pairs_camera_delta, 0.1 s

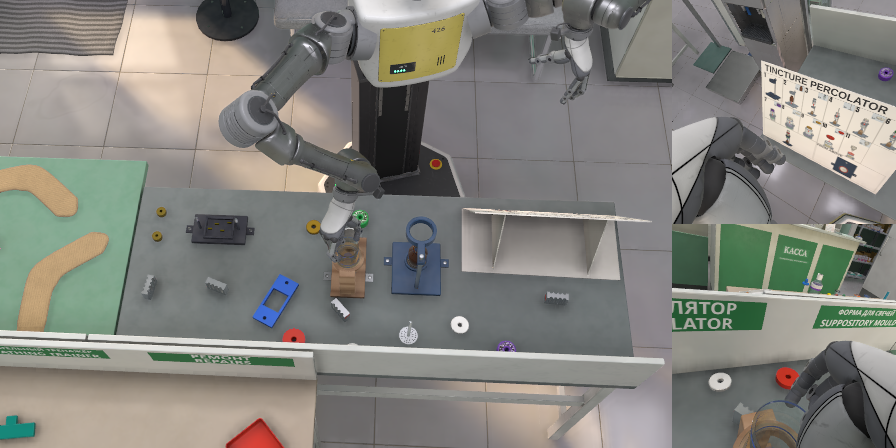R 31 65 2009, 27 62 74, -67 67 -32, 38, tips 13 13 128, 16 88 130, 7 47 80, -11 44 71. L 515 -348 1867, -45 26 86, -71 -68 -17, 104, tips 9 10 133, 25 -112 135, 6 -113 135, -11 -113 131. Base. Camera 2812, -2 -45 -89

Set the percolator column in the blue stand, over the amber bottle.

R: position x=+0 y=+0 z=+0 grip=-5 thumb thumb_x=+0 thumb_y=+3 thumb_z=-3 index index_x=+0 index_y=-5 index_z=-5 middle middle_x=+0 middle_y=+0 middle_z=+0 ring ring_x=+0 ring_y=+0 ring_z=-1 | L: position x=+0 y=+0 z=+0 rotation rx=+0.0 ry=-0.1 rz=+0.0 thumb thumb_x=+0 thumb_y=+0 thumb_z=+0 index index_x=+0 index_y=+0 index_z=+0 middle middle_x=+0 middle_y=+0 middle_z=+0 | base forward=+0 left=+0 turn_left=+0.0
